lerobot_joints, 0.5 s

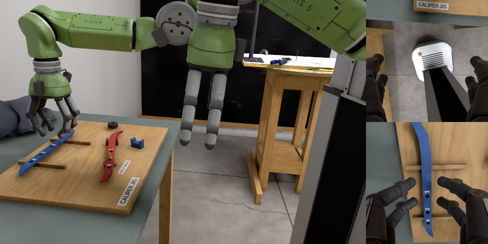R joints 0 34 9 50 143 114 -22, 625 -192 66, 0 0 -100, -97 26 0, 31, tips 18 -24 147, 18 24 147, -18 24 146, -18 -24 147. L joints -24 -57 73 103 124 147 -137, 303 80 195, 6 -10 -99, -23 -97 9, 126, tips 18 74 147, 18 -74 147, -18 -74 147, -18 74 147. Torso joints 788. Base. Camera 396 509 349, -14 -93 -35, -99 13 4
{"right_j1.pos": -0.5, "right_j2.pos": 34.5, "right_j3.pos": 8.9, "right_j4.pos": 49.7, "right_j5.pos": 142.7, "right_j6.pos": 113.9, "right_j7.pos": -22.3, "right_grip.pos": 25, "right_thumb_x.pos": 18.2, "right_thumb_y.pos": -23.7, "right_thumb_z.pos": 146.5, "right_index_x.pos": 18.4, "right_index_y.pos": 23.7, "right_index_z.pos": 146.7, "right_middle_x.pos": -18.4, "right_middle_y.pos": 23.6, "right_middle_z.pos": 146.5, "right_ring_x.pos": -18.4, "right_ring_y.pos": -23.7, "right_ring_z.pos": 146.6, "left_j1.pos": -24.1, "left_j2.pos": -57.4, "left_j3.pos": 73.0, "left_j4.pos": 102.7, "left_j5.pos": 124.4, "left_j6.pos": 147.5, "left_j7.pos": -137.1, "left_grip.pos": 100, "left_thumb_x.pos": 18.4, "left_thumb_y.pos": 74.0, "left_thumb_z.pos": 146.6, "left_index_x.pos": 18.4, "left_index_y.pos": -74.1, "left_index_z.pos": 146.5, "left_middle_x.pos": -18.4, "left_middle_y.pos": -74.1, "left_middle_z.pos": 146.5, "left_ring_x.pos": -18.4, "left_ring_y.pos": 74.1, "left_ring_z.pos": 146.5, "t1.pos": 788.1, "forward.pos": 0.0, "left.pos": 0.0, "turn_left.pos": 0.0}

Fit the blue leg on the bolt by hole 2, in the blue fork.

{"right_j1.pos": -0.6, "right_j2.pos": 37.7, "right_j3.pos": 4.4, "right_j4.pos": 45.1, "right_j5.pos": 146.4, "right_j6.pos": 106.0, "right_j7.pos": -18.2, "right_grip.pos": 25, "right_thumb_x.pos": 18.2, "right_thumb_y.pos": -23.8, "right_thumb_z.pos": 146.5, "right_index_x.pos": 18.4, "right_index_y.pos": 23.8, "right_index_z.pos": 146.6, "right_middle_x.pos": -18.4, "right_middle_y.pos": 23.7, "right_middle_z.pos": 146.4, "right_ring_x.pos": -18.4, "right_ring_y.pos": -23.7, "right_ring_z.pos": 146.5, "left_j1.pos": -24.1, "left_j2.pos": -57.4, "left_j3.pos": 73.0, "left_j4.pos": 102.8, "left_j5.pos": 124.4, "left_j6.pos": 147.5, "left_j7.pos": -137.1, "left_grip.pos": 100, "left_thumb_x.pos": 18.4, "left_thumb_y.pos": 74.0, "left_thumb_z.pos": 146.6, "left_index_x.pos": 18.4, "left_index_y.pos": -74.1, "left_index_z.pos": 146.5, "left_middle_x.pos": -18.4, "left_middle_y.pos": -74.1, "left_middle_z.pos": 146.5, "left_ring_x.pos": -18.4, "left_ring_y.pos": 74.1, "left_ring_z.pos": 146.5, "t1.pos": 788.1, "forward.pos": 0.2, "left.pos": 0.1, "turn_left.pos": 0.0}
